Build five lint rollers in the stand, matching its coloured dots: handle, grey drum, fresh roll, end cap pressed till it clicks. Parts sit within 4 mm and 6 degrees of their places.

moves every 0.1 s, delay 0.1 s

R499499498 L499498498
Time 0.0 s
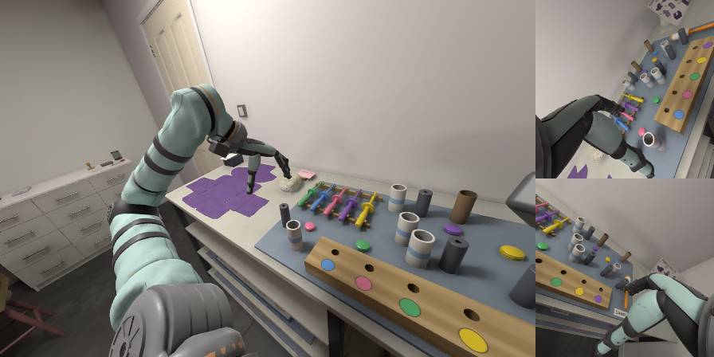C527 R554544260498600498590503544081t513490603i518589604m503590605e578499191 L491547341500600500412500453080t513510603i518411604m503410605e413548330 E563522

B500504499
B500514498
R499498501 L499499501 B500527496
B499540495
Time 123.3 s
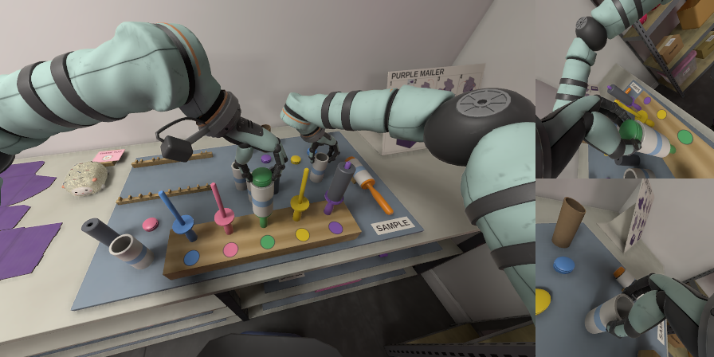C547 R540593360500600500598500521039t512514605i518566606m503566606e562528299 L496557308500600500402500480029t513482604i519440605m503439605e403529293 E503536

Lt503476493i499515496m500509497
Lt503477493
hold
hold
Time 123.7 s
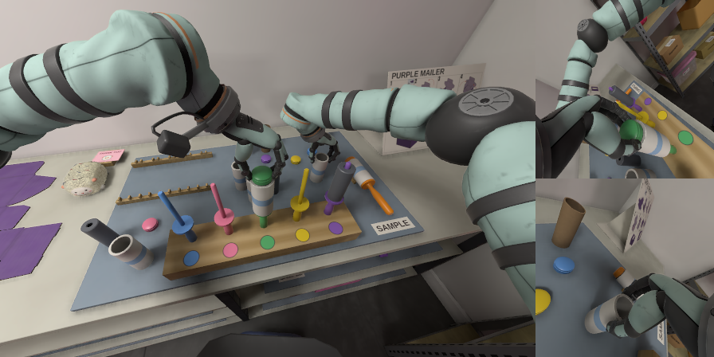C547 R540593360500600500598500521039t512514605i518566606m503566606e563528299 L496556307499600500402500480030t513482604i519440605m503439605e403528293 E503536

hold
Lt503475492i498516495
hold
hold
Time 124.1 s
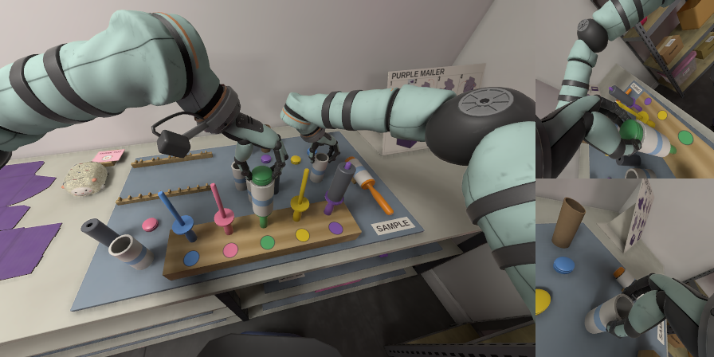C547 R540593360500600500598500521039t512514605i518566606m503566606e563528299 L496556307499600500402500480030t513482604i518440605m503439605e403528293 E503536

hold
Lt502474491i500517495m501510497
hold
hold
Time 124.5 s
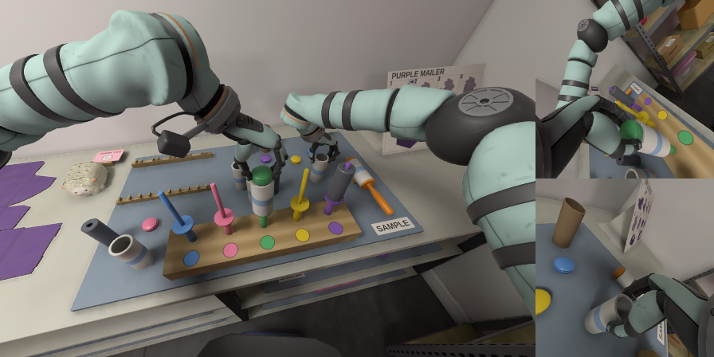C547 R540593360500600500598500521039t512514605i518566606m503566606e563528299 L496556307499600500402500480029t513482604i517440605m503439605e403528293 E503536

hold
hold
hold
hold
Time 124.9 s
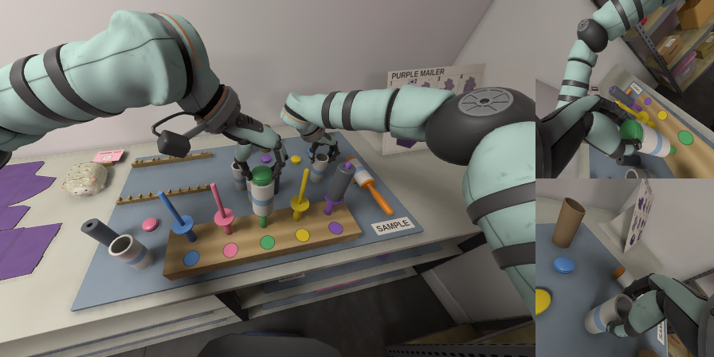C547 R540593360500600500598500521039t512514605i518566606m503566606e563528299 L496556307499600500402500480029t513481604i518440605m504439605e403528293 E503536

hold
hold
hold
R501491499 L500501499t501477494i499514497m500508498
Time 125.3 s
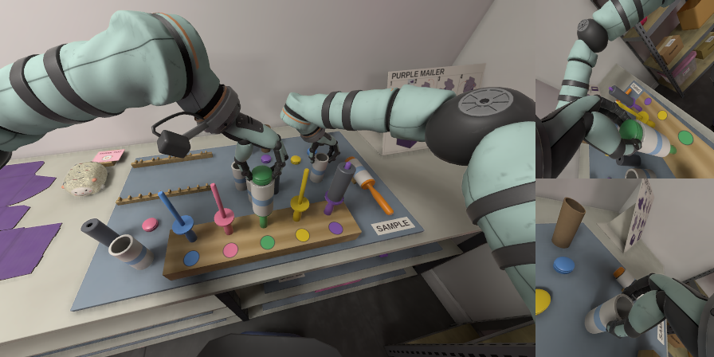C547 R540593360500600500598500521039t512514605i518566606m503566606e563528299 L496556308500600500402500480029t513481604i518440605m504439605e403528293 E503536

R501481499 L500503499t501485497i499510498m500506499
R500467498500499500500 Lt500495499i500503499m500502499
R500455498500497500500 Lt501500500i500500499m500500499
R501448498500496500500 Lt500501500i500499500m500499500
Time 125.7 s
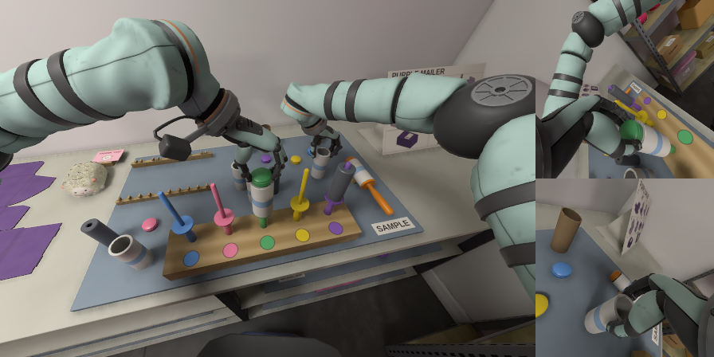C547 R540586360500600500598500521039t512514605i518566606m503566606e563523297 L496557307500600500402500480031t513483604i518439605m503439605e403529293 E503536

R501446498500496500500 L501496498t500501500i500498500m500498500
R501445499500497500500 L501488499t500501499i500498500m500498500
R501446499500497500500 L500480500t500506500i500495500m500495500
R500446497500496500500 L494481505500498500500t500508500i500493500m500493500
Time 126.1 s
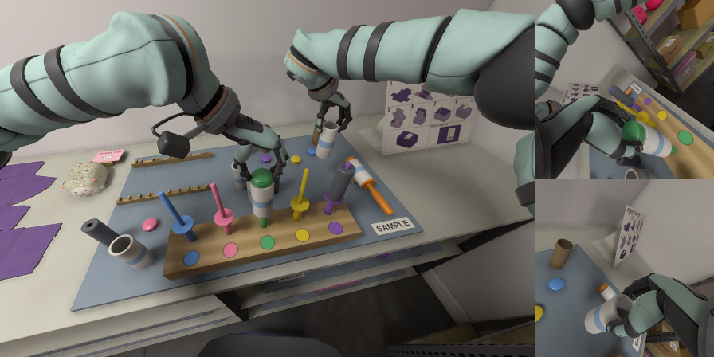C547 R540562360500600500596500527039t512514605i518566606m503566606e562510293 L496555308500600500402500480035t513484604i518437605m503436605e403528293 E503536

R500446495500496500500 L487486511500496500500t500506500m500495500
R500449486500495500500t501504499 L477490521500492500500i499497500
R500456476500494500500e510476482 L469494529500489500500
R499467463500493500500e523476479 L466495531500489500500
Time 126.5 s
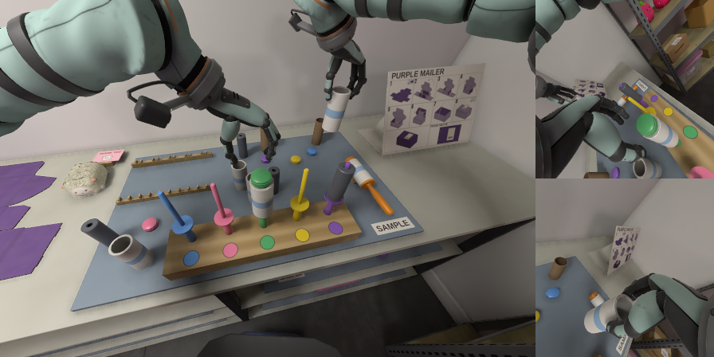C547 R540539357500600500594501533039t512514605i518566606m503566606e559499286 L490549313500600500404500473048t513491604i518430605m503431605e400525290 E503536

R499479453500492500500 L468495530500489501500
R500490447500492500500 L476496523501491501500
R500498446499493500500 L485497515501494501500
R499502448499493500500 L493497507
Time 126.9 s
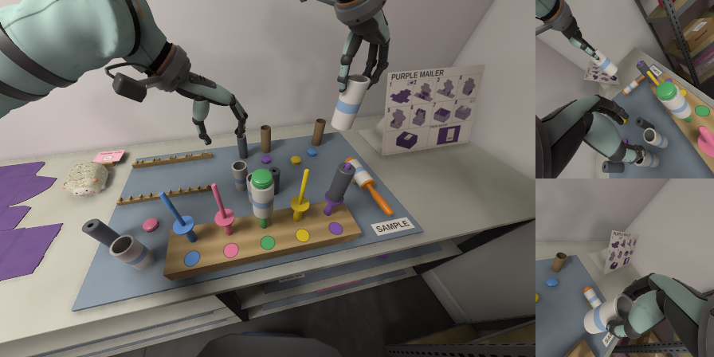C547 R540530339500600501590500544039t513514604i518566606m503566606e573488275 L476548327500600500409500458048t513491604i518430605m503430605e394527286 E503536

R499504453499494500500
R499507467499496500500
R499509481 L501499499
R500506491499499501500
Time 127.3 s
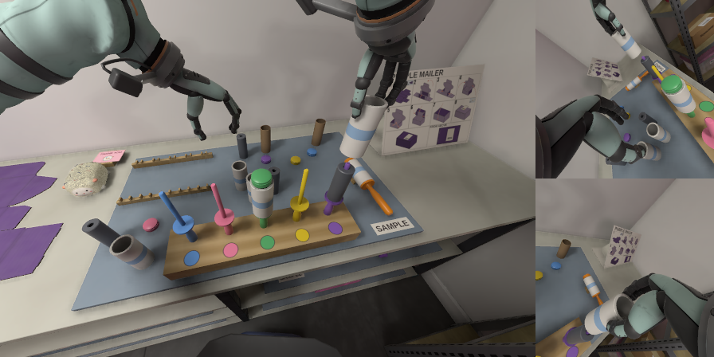C547 R539532320500600501585499552039t513514604i518566606m503566606e582485268 L474547329499600500410499456048t513491604i518430605m503430605e393526286 E503536

hold
hold
hold
hold
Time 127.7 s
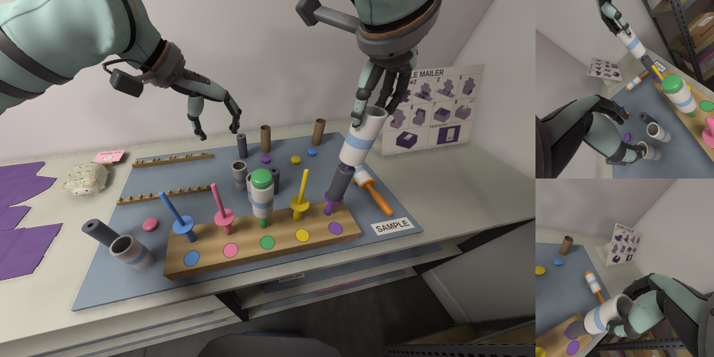C547 R539534318499600500585500553039t513514604i518566606m503566606e584486267 L474547329499600500410499456048t513491604i518430605m503430605e393526285 E503536

hold
R499505498500500498500
R497512497501500497500
R497513497501500498500
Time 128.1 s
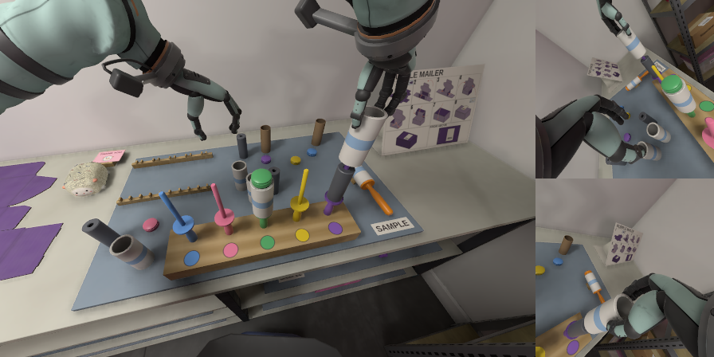C547 R539535318501600500585499553039t513514604i518566606m503566606e583486268 L474547329499600500410499456048t513491604i518430605m503430605e393526286 E503536

R499511498501500499500
R500509498
R500508498
hold
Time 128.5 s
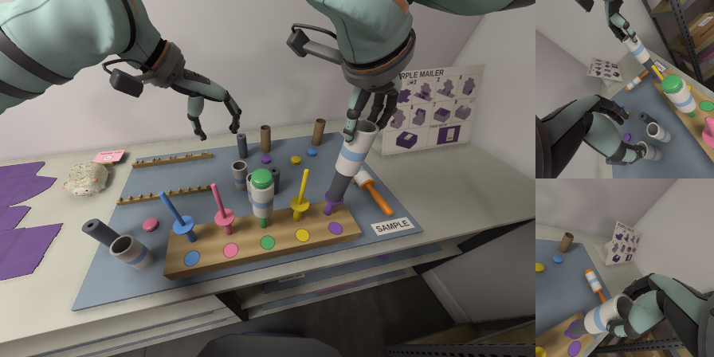C547 R538541317503600502585497553039t513514604i518566606m503566606e583488270 L474547329499600500410499456048t513491604i518430605m503430605e393526285 E503536

R501501499t499502500
hold
hold
Rt500501500i500499500
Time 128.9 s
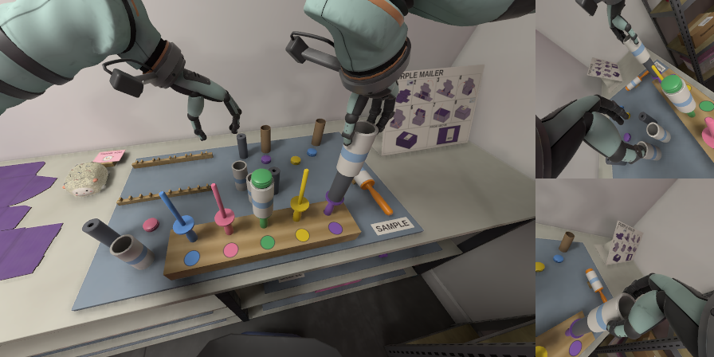C547 R538542317503600502585497553039t512514604i518565606m503566606e583488271 L474547329499600500410499456048t513491604i518430605m503430605e393526286 E503536

Rt501500500i500501500m500501500
Rt501499500
Rt500499500i500502500m500502500
Rt500498500i500503500m500503500
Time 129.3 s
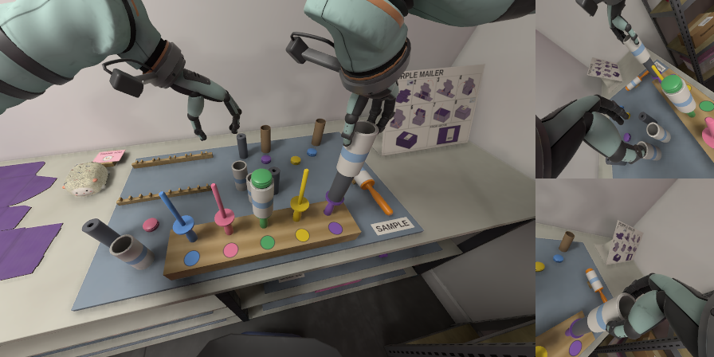C547 R538542317503600501585497553041t513513604i518566606m503567606e583488271 L474547329499600500410499456048t513491604i518430605m503430605e393526286 E503536

Rt500498500i500503500m500503500
Rt500498500
Rt500498500
R500496499m500499500
R500492499
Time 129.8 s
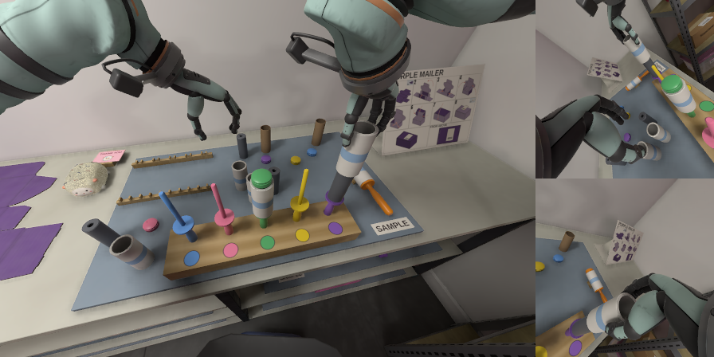C547 R538542317503600501585497553046t513511604i518569606m503570606e583488271 L474547329499600500410499456048t513491604i518430605m503430605e393526285 E503536

R501488499
R501486499
R501486499t500505501i500495500m500494500
R502488500t500505501i500490500
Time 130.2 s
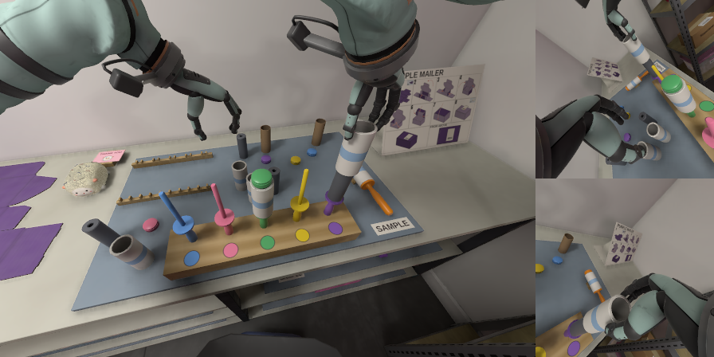C547 R538538317503600501585497553046t513510604i518569606m503569606e582486269 L474547329499600500410499456048t513491604i518430605m503430605e393526285 E503536

R502492500t500505500i500495500m500494500
Rt500504500i500494500m500494500
Rt500505500
Rt500505499i500495499m500498499
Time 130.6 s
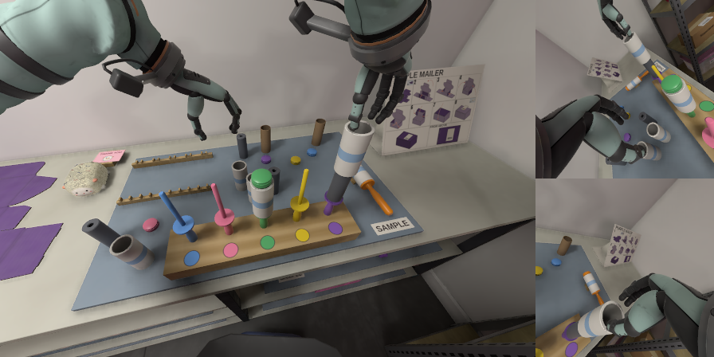C547 R538535318503600501585497553034t513516605i518562606m503562606e582485268 L474547329499600500410499456048t513491604i518430605m503430605e393526286 E503536

Rt501515496i499490497m501495498
Rt500501500i499500500m501500500
Ri500503501
hold
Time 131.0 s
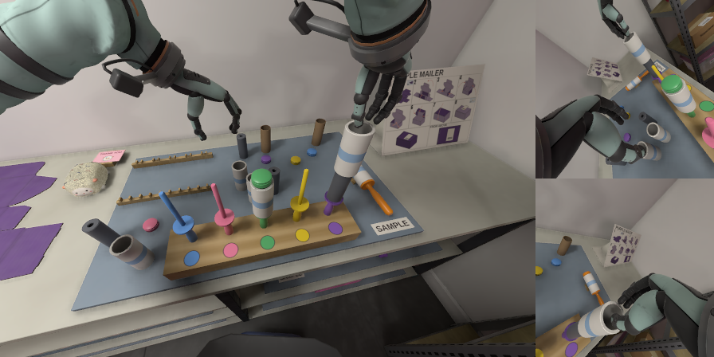C547 R538535318503600501585497553018t513525603i517554604m504557605e582485268 L474547329499600500410499456048t513491604i518430605m503430605e393526285 E503536

hold
Rt500499500m499500500
R499497498
R496495498
R495496498500500501500
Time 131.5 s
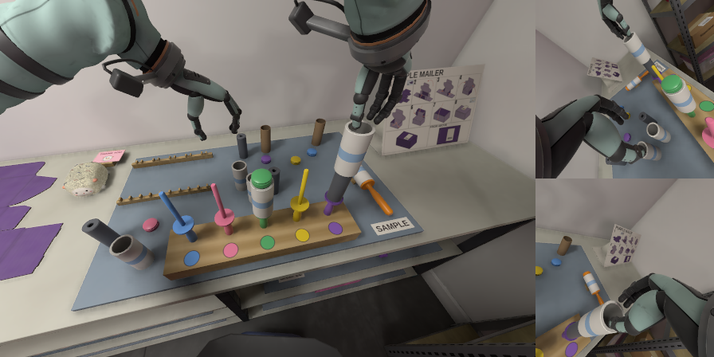C547 R538535318503600501585497553027t513520605i518559605m503559605e582485267 L474547329499600500410499456048t513491604i518430605m503430605e393526285 E503536

R496499498
R499501498
R500503499
R502503499
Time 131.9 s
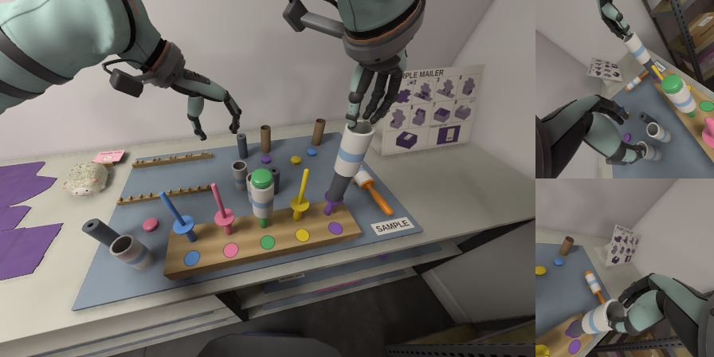C547 R536534317502600501585498553027t513520605i518559605m503559605e581485268 L474547329499600500410499456048t513491604i518430605m503430605e393526285 E503536

R504502499
R505503500
R505504500
R504504500
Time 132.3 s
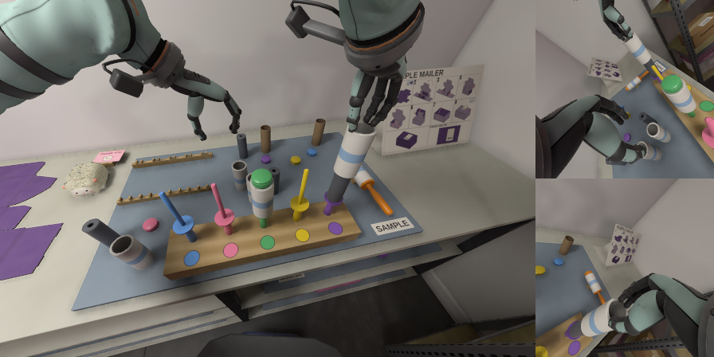C547 R537536318502600501585498553027t513520605i518559606m503559605e582486268 L474547329499600500410499456048t513491604i518430605m503430605e393526286 E503536

R502505500
R501505499
hold
hold
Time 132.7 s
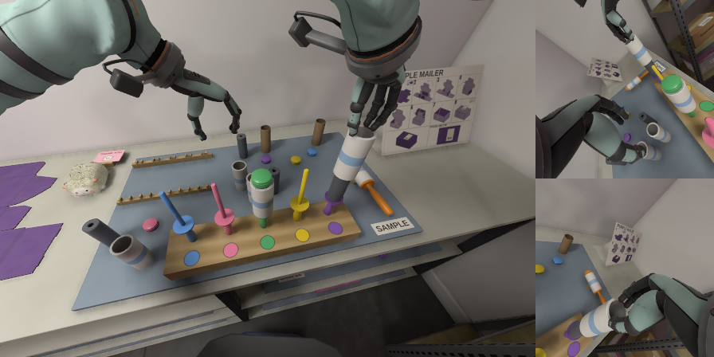C547 R538538318502600501585498553027t513520605i518559605m503559605e583487269 L474547329499600500410499456048t513491604i518430605m503430605e393526286 E503536

hold
R501506499e501507507
R501513499
R501519499
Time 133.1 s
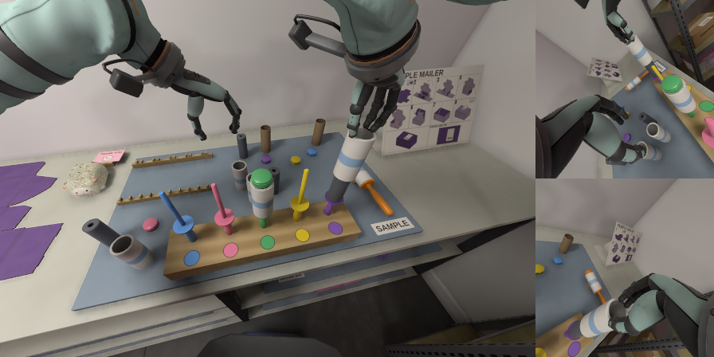C547 R538539318502600502585498553027t513520605i518559605m503559605e583488270 L474547329499600500410499456048t513491604i518430605m503430605e393526286 E503536

R500523499
R500525499
R501526499i500499499
R501524499
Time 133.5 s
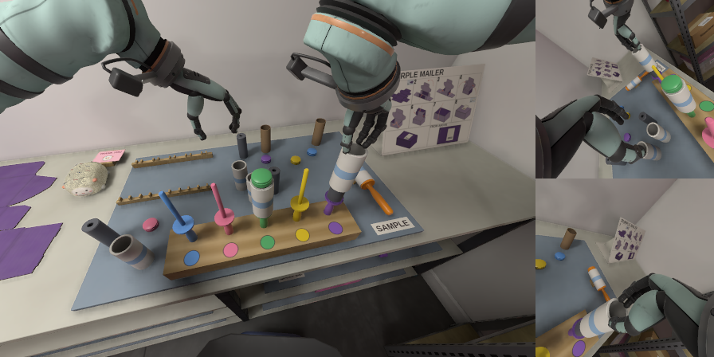C547 R538549318502600502585498553027t513520605i518559605m503559605e584492274 L474547329499600500410499456048t513491604i518430605m503430605e393526286 E503536

R501522499
R501517499
R501511499m501501500
hold
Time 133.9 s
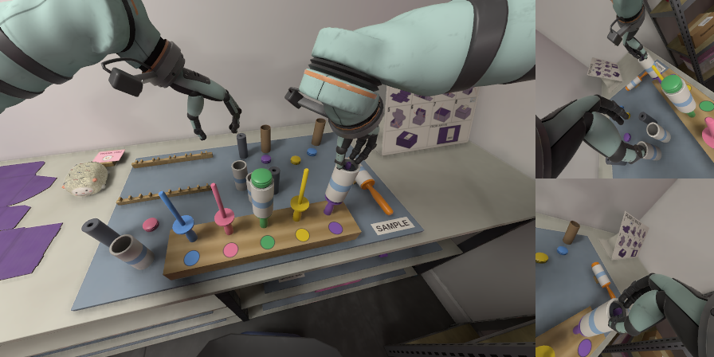C547 R538558318502600501585498553027t513519605i518559605m503558605e584496278 L474547329499600500410499456048t513491604i518430605m503430605e393526285 E503536

Ri500500501
R501501499
hold
R501500499
R501493499m499500500
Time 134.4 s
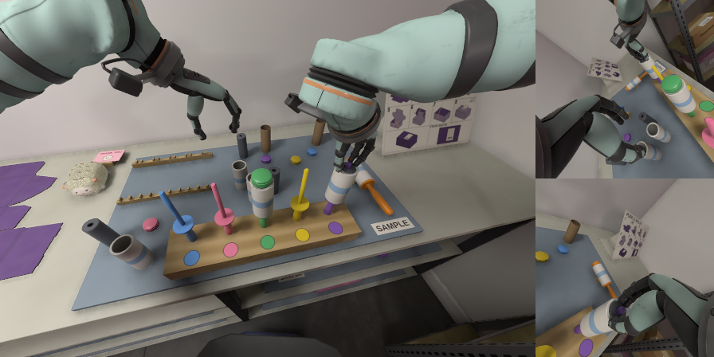C547 R538559318502600502585498553027t513519605i518558605m504559605e584496278 L474547329499600500410499456048t513491604i518430605m503430605e393526286 E503536

R501484499
R500475499
R500470498
R500474498
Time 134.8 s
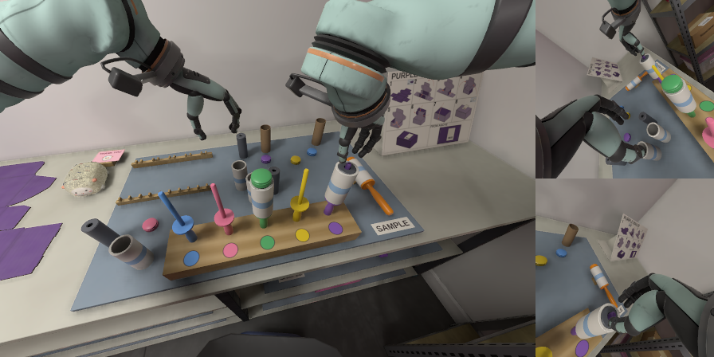C547 R538551318502600501585498553027t513519605i518559606m503559605e584493275 L474547329499600500410499456048t513491604i518430605m503430605e393526285 E503536

R500481499
R501490499
R501497499
hold
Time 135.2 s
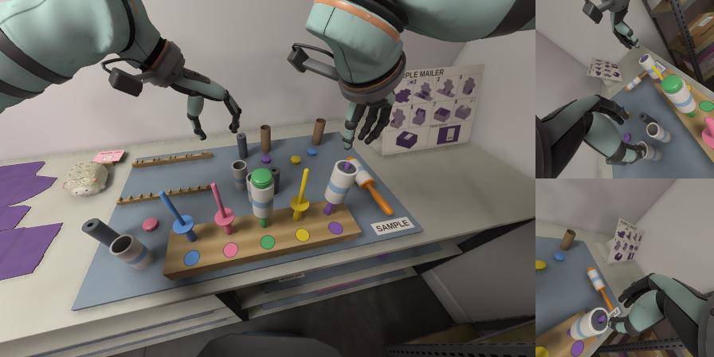C547 R538545318502600501585498553027t513519605i518559606m503559605e584490272 L474547329499600500410499456048t513491604i518430605m503430605e393526285 E503536

hold
hold
B499498506
B498495516
B498491528
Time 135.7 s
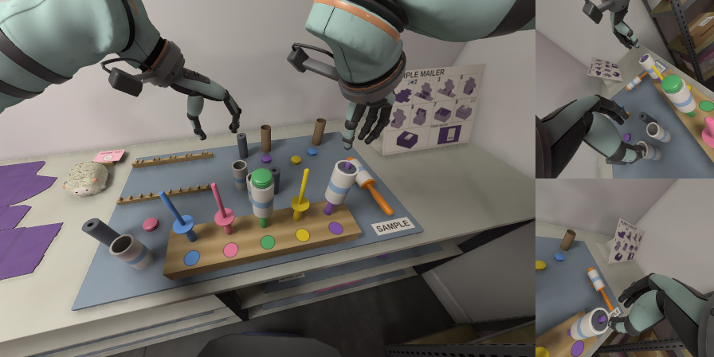C547 R538545318502600501585498553027t513519605i518559606m503559605e584490272 L474547329499600500410499456048t513491604i518430605m503430605e393526285 E503536

B497487538
B496484548
B495482557
B495480564
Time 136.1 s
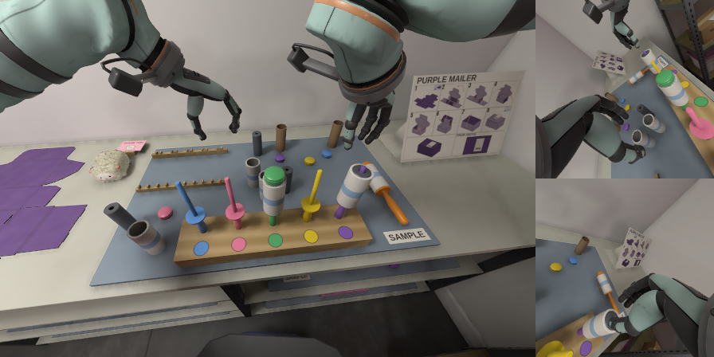C547 R538545318502600501585498553027t513519605i518559606m503559605e584490272 L474547329499600500410499456048t513491604i518430605m503430605e393526285 E503536

B494478569
B494476573
B494475576
B494475576
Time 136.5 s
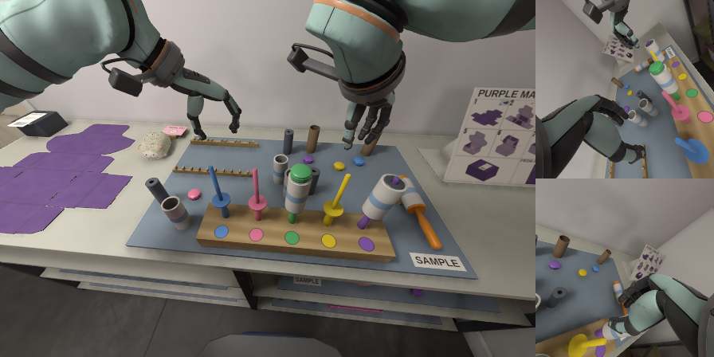C547 R538545318502600501585498553027t513519605i518559606m503559605e584490272 L474547329499600500410499456048t513491604i518430605m503430605e394526285 E503536

B494476575
B494477572
B495478567
B495480561
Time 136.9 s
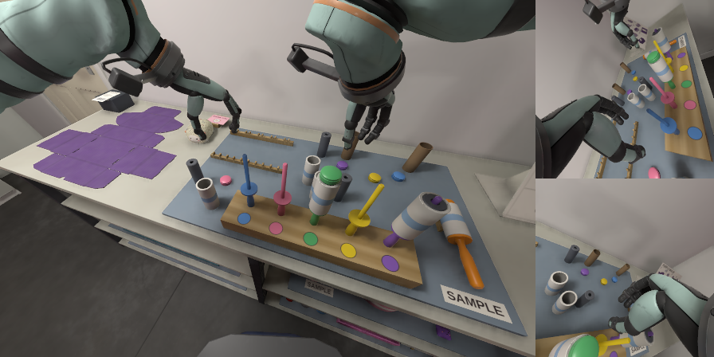C547 R538545318502600501585498553027t513519605i518559606m503559605e583490272 L474547329499600500410499456048t513491604i518430605m503430605e393526286 E503536

B495483553
B496486544
B497489534
B498493523
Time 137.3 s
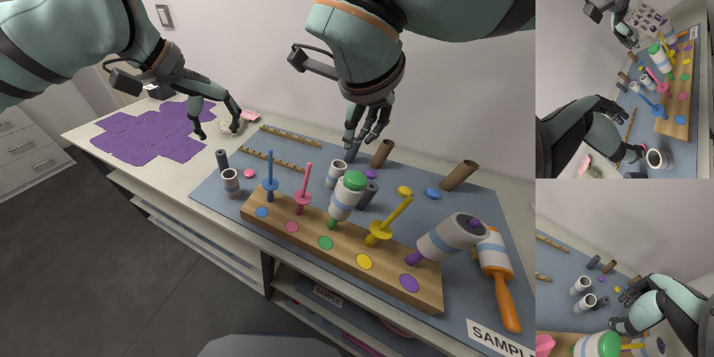C547 R538545318502600501585498553027t513519605i518559606m503559605e583490272 L474547329499600500410499456048t513491604i518430605m503430605e393526286 E503536

B499497511
hold
hold
hold
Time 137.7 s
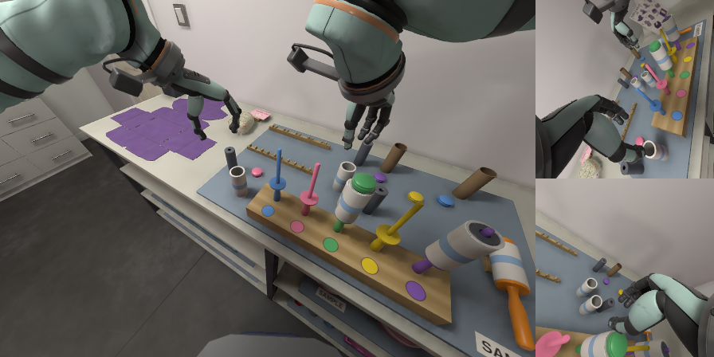C547 R538545318502600501585498553027t513519605i518559606m503559605e583490272 L474547329499600500410499456048t513491604i518430605m503430605e393526286 E503536

hold
hold
E489500
E464501
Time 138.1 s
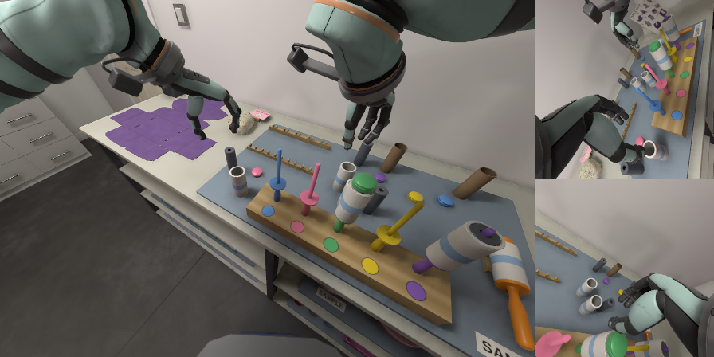C547 R538545318502600501585498553027t513519605i518559606m503559605e584490272 L474547329499600500410499456048t513491604i518430605m503430605e393526285 E503536

E432503
E406504
E398505
E411504
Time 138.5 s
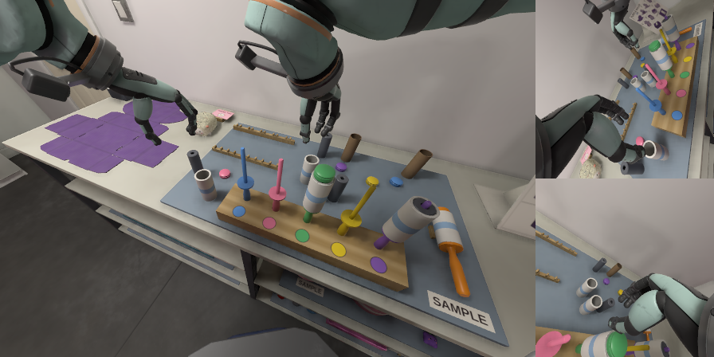C547 R516545324502600502570498571027t513519605i518559606m503559605e571490290 L452547320499600500423499436048t513491604i518430605m503430605e383526259 E489536

E442502
hold
hold
hold
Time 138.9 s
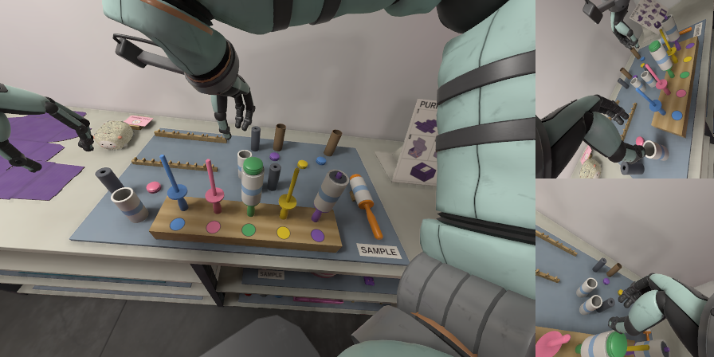C546 R487545325501600502546498589027t513519605i518559606m503559605e549490309 L426547302499600500445499416048t513491604i518430605m503430605e379526223 E471537

hold
hold
hold
R504502506500502500500t500498500i500502500m500502500
R508505515500504500500t500492500i500508500m500507500
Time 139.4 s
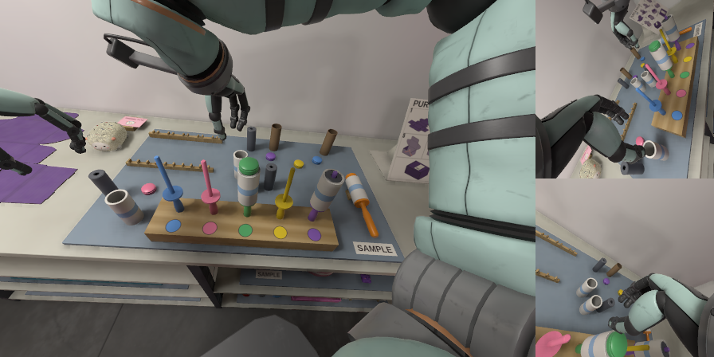C546 R486545325501600502545498589027t513519605i518559606m503559605e548490310 L426547301499600500446499416048t513491604i518430605m503430605e379527222 E471537

R513510526500507500500t500490500i500511500m500510500
R517514535500510501500
R520517541500511501500t500495500
R521518544500511500500
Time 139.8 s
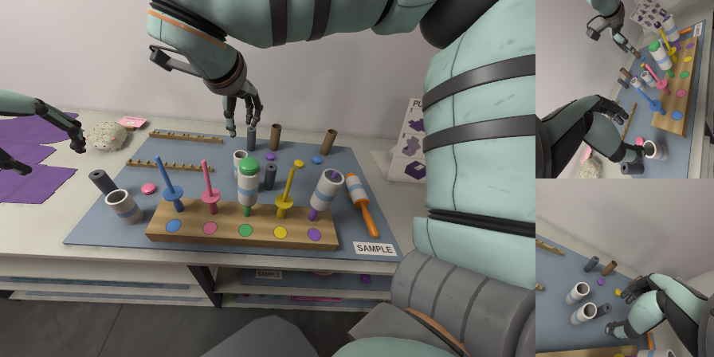C546 R491551339500600501556499583046t513510605i518569606m503569605e551494313 L426547301499600500446499416048t513491604i518430605m503430605e379527222 E471537

R521518544500512500500
R521518544500512500500
R521518545501512500500
R521519544501512500500
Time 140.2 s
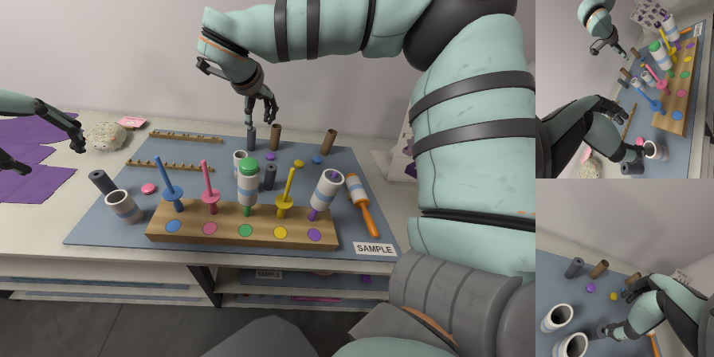C546 R500560359501600500570500572048t513509605i518570606m503570605e554501318 L426547301499600500446499416048t513491604i518430605m503430605e379527222 E471537

R520522542501512501500
R519526540501511501500
R517531537501510500500
R515537532500509500500
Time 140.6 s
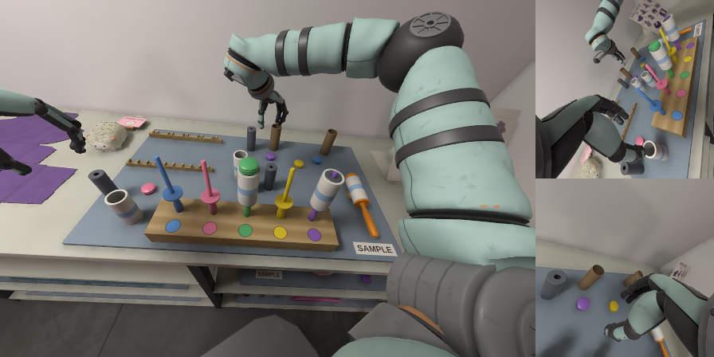C546 R509571378500600500581500558048t513509605i518570606m503570605e552509323 L426547301499600500446499416048t513491604i518430605m503430605e379526222 E471537

R511542525500507500500
R509545519501505500500
R506546512501503501500
R503544506501501501500
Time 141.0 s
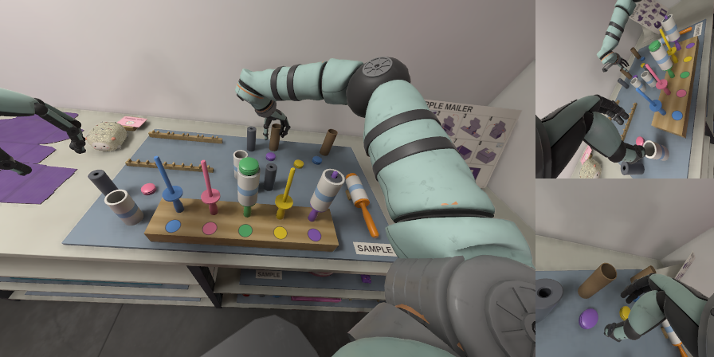C546 R513590388501600499587500549048t513509605i518570606m503570605e548523329 L426547301499600500446499416048t513491604i518430605m503430605e379526221 E471537

R501533502
R500520499501500500500
R500509498
hold
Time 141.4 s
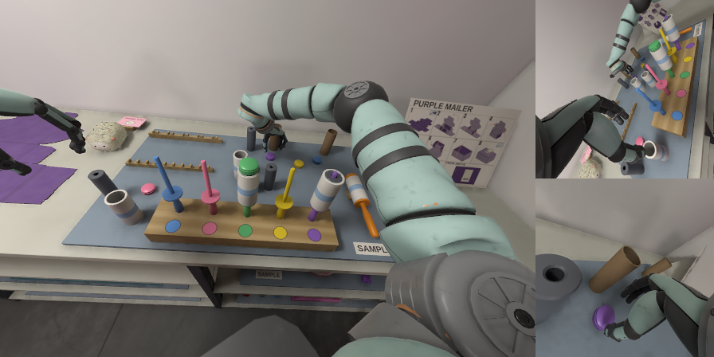C546 R514604390500600500587500549048t513509605i518570606m503570605e546532331 L426547301499600500446499416048t513491604i518430605m503430605e379526221 E471537

hold
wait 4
R500498498
hold
hold
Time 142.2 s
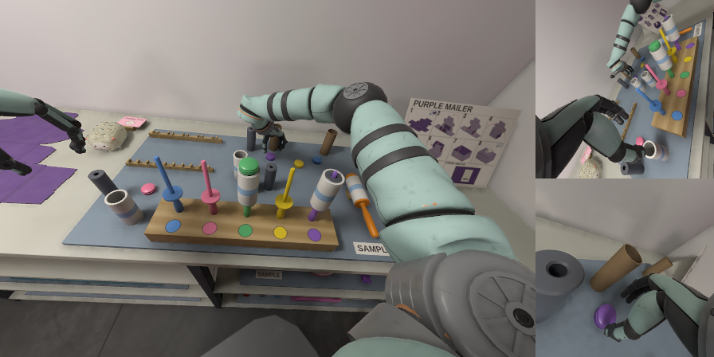C546 R513604389500600500587500549048t513509605i518570606m503570605e545533331 L426547301499600500446499416048t513491604i518430605m503430605e379526221 E471537

R500498499
hold
R500499499
R500506500
R499513500
R499516500
